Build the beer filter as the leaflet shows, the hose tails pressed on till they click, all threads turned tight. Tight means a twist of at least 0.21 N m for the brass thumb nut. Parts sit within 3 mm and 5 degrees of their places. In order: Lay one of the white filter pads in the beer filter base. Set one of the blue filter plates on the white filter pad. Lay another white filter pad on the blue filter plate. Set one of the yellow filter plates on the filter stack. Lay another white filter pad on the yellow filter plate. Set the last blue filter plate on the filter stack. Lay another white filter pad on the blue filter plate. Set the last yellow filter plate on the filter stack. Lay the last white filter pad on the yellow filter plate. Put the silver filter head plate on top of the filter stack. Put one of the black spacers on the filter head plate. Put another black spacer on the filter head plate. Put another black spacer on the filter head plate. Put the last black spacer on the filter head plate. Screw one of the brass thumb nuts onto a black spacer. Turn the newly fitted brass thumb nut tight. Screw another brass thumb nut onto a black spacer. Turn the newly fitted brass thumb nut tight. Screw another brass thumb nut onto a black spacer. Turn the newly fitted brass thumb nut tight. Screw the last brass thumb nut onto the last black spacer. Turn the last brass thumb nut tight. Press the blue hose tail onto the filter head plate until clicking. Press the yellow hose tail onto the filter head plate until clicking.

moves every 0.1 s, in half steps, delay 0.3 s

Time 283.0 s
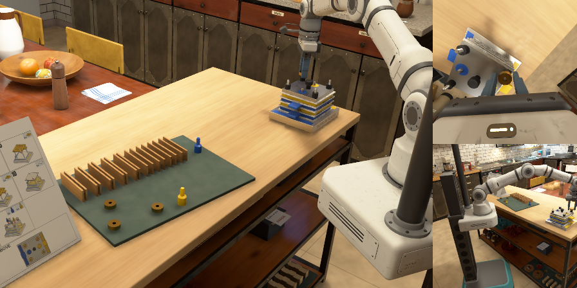C528 R585664681499600497488503599035e605577595

R500498500501390503500
R500500500502428501500
R500500500500470500500
R500500500500494500500
R500500500500500500465
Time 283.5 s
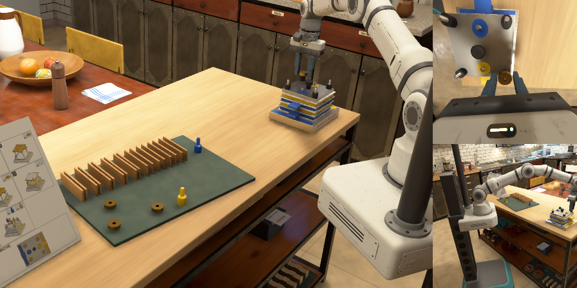C528 R585664681499600497409501542035e605577595

hold
hold
hold
hold
hold
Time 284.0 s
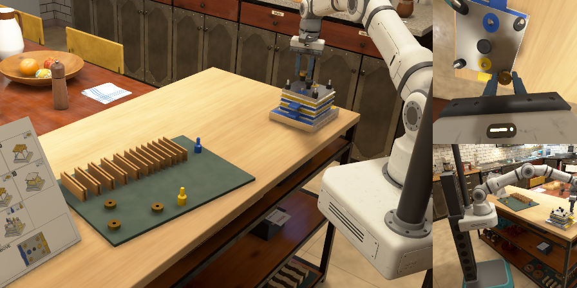C528 R585664681500600497405500530029e605577595

R500498500500544500500
R500498500499588497500
R500498500499612497500
R500498500499612497500
R500498500499612497500
R501498498499612497500
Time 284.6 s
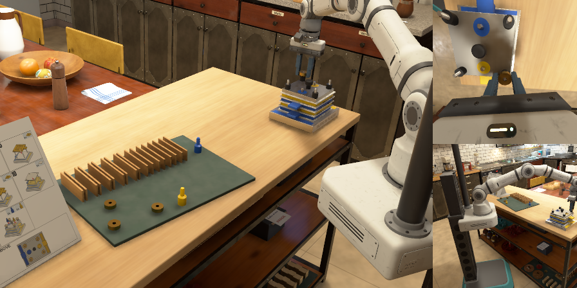C528 R585664681499600497412501547028e605577595

R501498498498612499500
R501498498498614499500
R501498498497614498500
R501498498497614498500
R501498498498612499500
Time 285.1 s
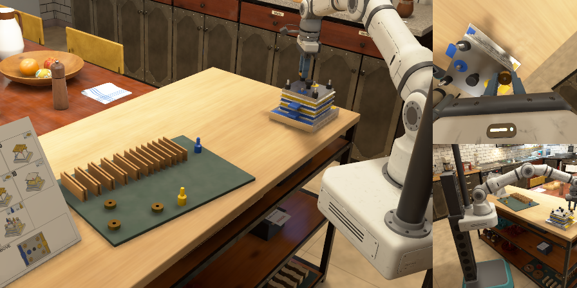C528 R585665681500600498489502599028e605577595

R501498498498612499500
R501498498498614499500
R501498498499614497500
R501498498499614497500
R501498498499612497500
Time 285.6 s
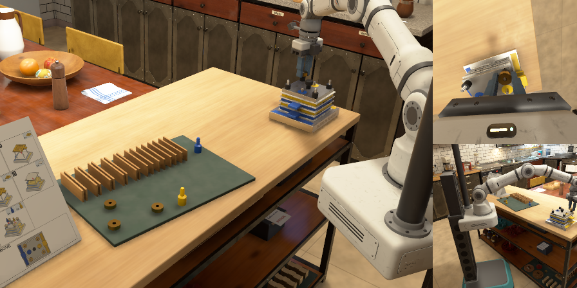C528 R585665681499600498577502564028e605577595

R501498498499612497500
R499498497499612497500
R499498497499614497500
R499498497498614499500
R499496497498614499500
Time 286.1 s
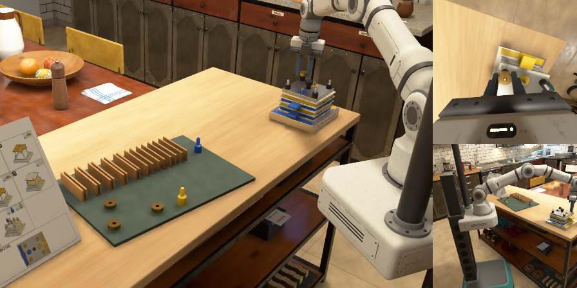C528 R585665681499600498593500463028e605577595

R501496498498612499500
R501496498497612498500
R501496498497614498500
R501496498497614498500
R501496498497612498500
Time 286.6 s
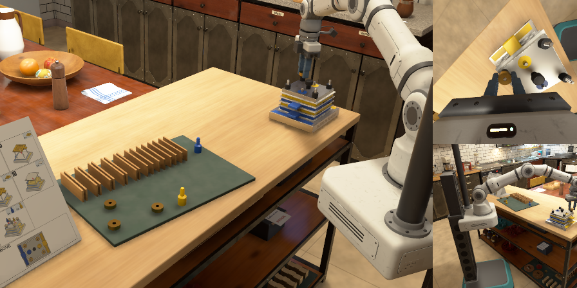C528 R585665681499600498520498402027e605577595

R501496498498612496500
R501496498499606497510
R501496498498570499508
R501496498498530499500
hold
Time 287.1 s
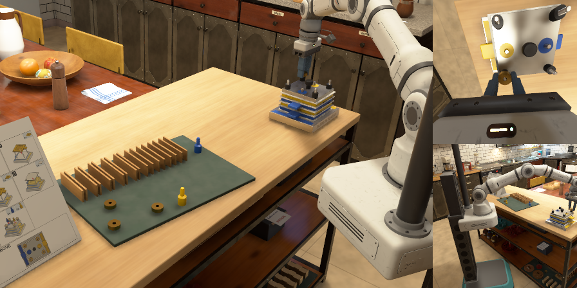C528 R585665681499600498430498429027e605577595

R498502499500498500500
R498502499500484500500
R500502500502464501500
R500502500502430501500
R500500500501402503500
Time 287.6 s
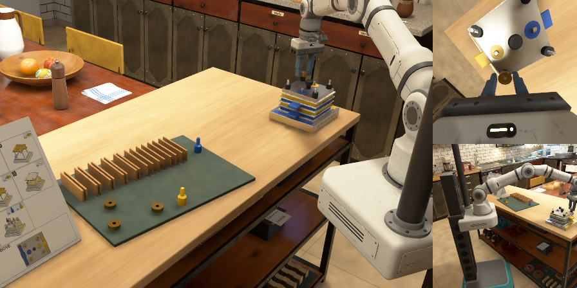C528 R585664681499600497411498454035e605577595

R500498500501386503500
R500500500501382503500
R501500498502382501500
R501498498502382501500
R500498500502380501500
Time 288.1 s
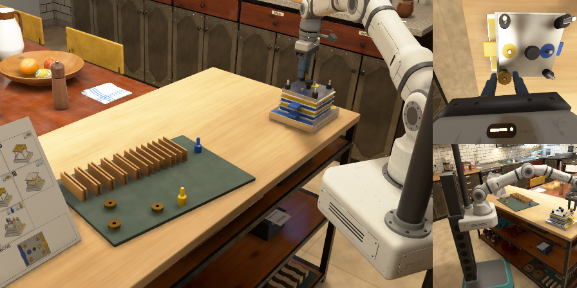C528 R585665681499600497456497410035e605578595

R500500500499380502500
R500500500499382502500
R500500500501382503500
R500498500501382503500
R501498498501382503500
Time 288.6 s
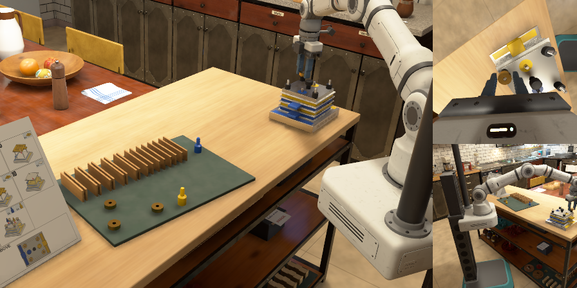C528 R585665681500600498555498417035e604577595

R500500500501382503500
R500500500502380501500
R500500500502380501500
R501498498501382503500
R501498498501382503500
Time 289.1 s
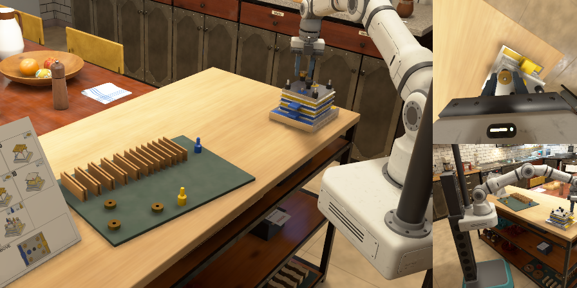C528 R585665681499600497600501504035e605577595

R500498500502382501500
R500500500502382501500
R500500500501382503500
R501500498501380503500
R500498500502380501500
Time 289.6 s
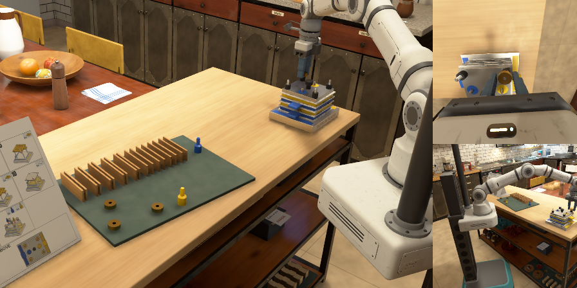C528 R585665681499600498548502588035e605577595

R500498500502382501500
R500500500501382503500
R500500500501382503500
R500500500502388501500
R500498500500428500500
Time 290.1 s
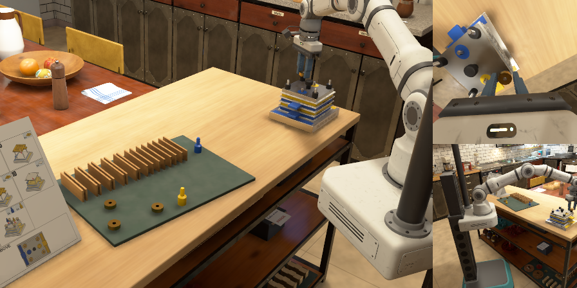C528 R585664681500600498449502586035e605577595

R501500498500470500500
hold
R500500500500500500465
R500498500
hold
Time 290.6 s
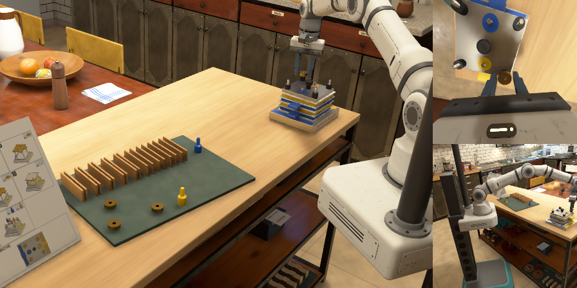C528 R585665681500600497405501530035e604578595

hold
R500500500500508500500
R500500500500546500500
R500500500501588498500
R500500500499612497500
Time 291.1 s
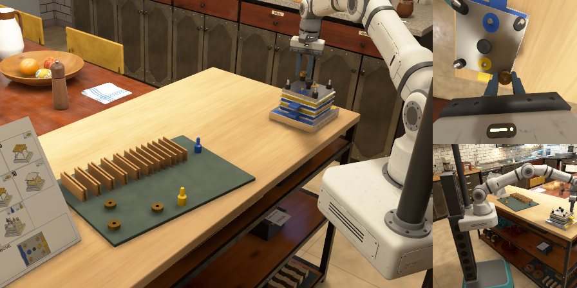C528 R585665681500600497405501530027e605578595

R500500500499616497500
R501500498499616497500
R501500498498618496500
R501500498498618496500
R501500498498618496500
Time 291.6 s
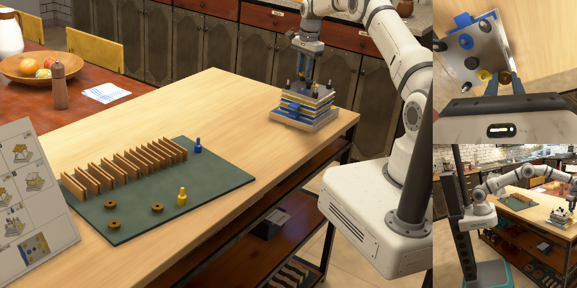C528 R585665681499600498446501584027e605577595

R501500498497618498500
R501498498497618498500
R501498498497618498500
R501498498497618498500
R501498498497618498500
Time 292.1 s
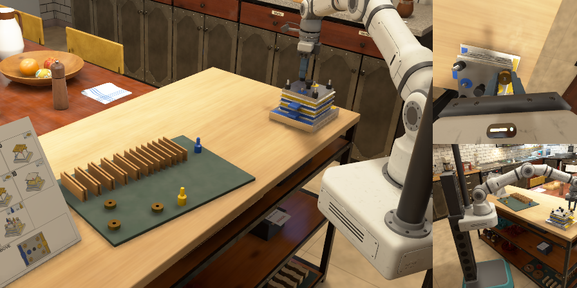C528 R585665681499600499544502590027e605577595

R501498498498616499500
R501498498498618499500
R501498498498618499500
R499498497498618499500
R499498497498610496500
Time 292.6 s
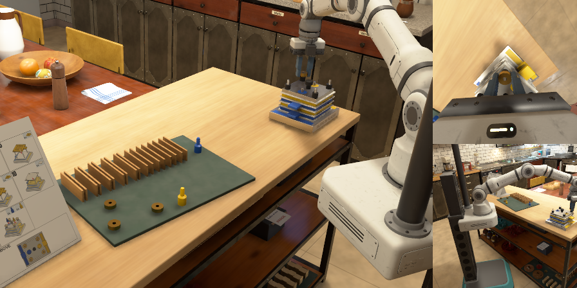C528 R585665681500600498599501510027e605577595

R499498497498574499500
R501498498498532499500
hold
hold
hold
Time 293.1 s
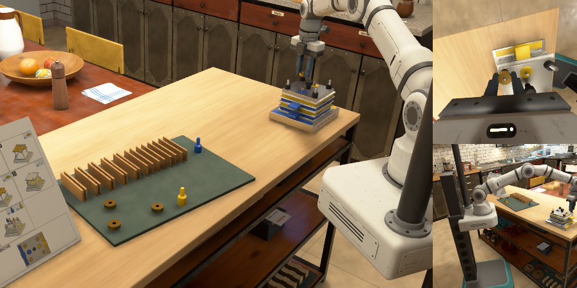C528 R585665681499600498569499428027e605577595

hold
R501498498498530499500
R501498498498558499500
R501498498499572497500
R501498498499568497500
R501498498498546499500
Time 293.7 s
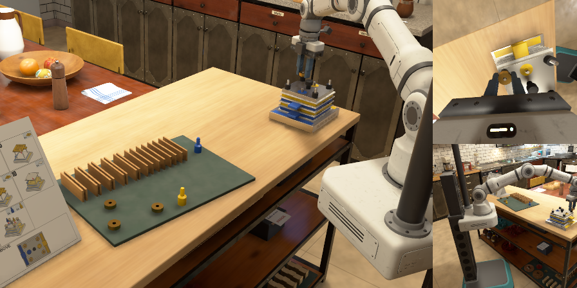C528 R585665681499600498558498419027e605577595

R501498498498522499500
hold
hold
hold
hold
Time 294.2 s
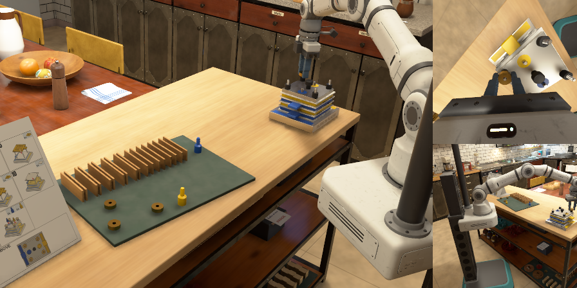C528 R585665681499600498524498403027e605577595

R501498498498520499500
R501498498498538499500
R501498498498550499500
R501498498498548499500
R501498498498534499500
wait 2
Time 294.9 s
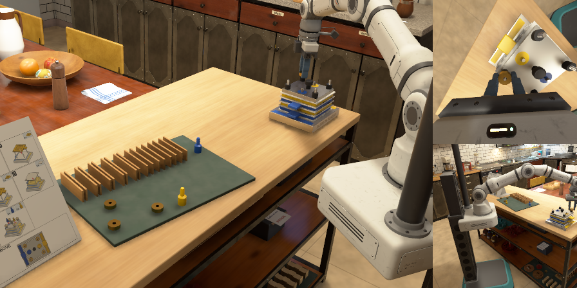C528 R585665681499600498505498400027e605577595

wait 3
R499498497
hold
hold
R499498497500522500500
R499498497498540499500
R499498497498550499500
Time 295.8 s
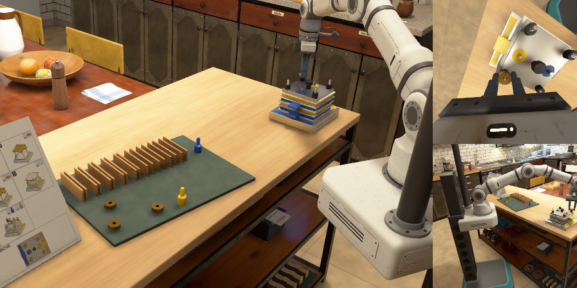C528 R585665681499600498491497400027e605577595

R499496497498548499500
R499496497500534500500
R499496497500518500500
hold
hold
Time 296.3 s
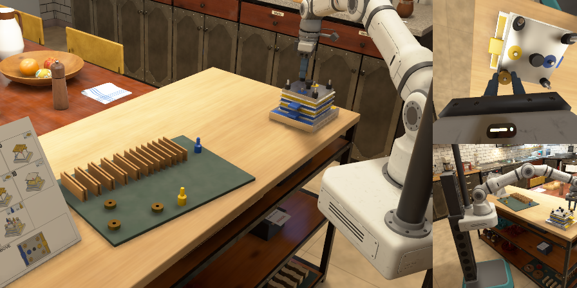C528 R585665681499600498465497406027e605577595

R499496497498504499510
R499496497498504499509
hold
R501498498
R501498498
